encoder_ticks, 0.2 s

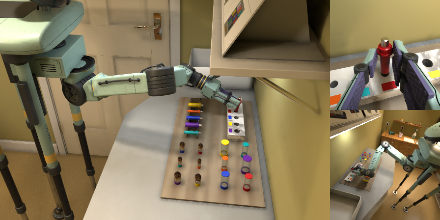R joints 22 109 -109 116 -144 91 117, 822 177 94, 89 -22 -39, -24 -97 1, 23. Torso joints 587. Base. Camera 735 -1012 868, -15 81 -57, 99 16 -3
2299,3291,811,3364,411,3081,3377,23,587,0,0,2048

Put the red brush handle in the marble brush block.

2297,3285,805,3363,404,3080,3381,16,587,0,0,2048
